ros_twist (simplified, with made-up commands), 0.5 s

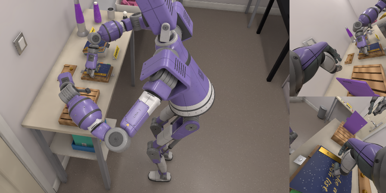R 481 -122 886, 3 0 -100, 2 100 0, 18, tips 17 23 107, 17 68 107, 6 43 73, -10 40 65. L 518 128 1056, 24 -39 -89, -47 75 -46, 13, tips 15 -33 124, 24 -61 125, 7 -61 125, -10 -40 66. Base. Camera 27 939 2012, 8 -64 -77, -99 -15 2

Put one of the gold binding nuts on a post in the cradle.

right_twist: {linear: {x: 0.049, y: -0.001, z: 0.083}, angular: {x: 0.00, y: 0.00, z: 0.00}}
right_gripper: {position: 0.016}
right_thumb: {thumb_x: 0.000, thumb_y: 0.007, thumb_z: 0.000}
right_index: {index_x: 0.000, index_y: 0.000, index_z: 0.000}
right_middle: {middle_x: 0.000, middle_y: 0.000, middle_z: 0.000}
right_ring: {ring_x: 0.000, ring_y: 0.000, ring_z: 0.002}
left_twist: {linear: {x: 0.000, y: 0.000, z: 0.000}, angular: {x: 0.00, y: 0.00, z: 0.00}}
left_gripper: {position: 0.013}
left_thumb: {thumb_x: 0.000, thumb_y: 0.000, thumb_z: 0.000}
left_index: {index_x: 0.000, index_y: 0.000, index_z: 0.000}
left_middle: {middle_x: 0.000, middle_y: 0.000, middle_z: 0.000}
left_ring: {ring_x: 0.000, ring_y: 0.000, ring_z: 0.000}
cmd_vel: {linear: {x: 0.000, y: 0.000}, angular: {z: 0.000}}
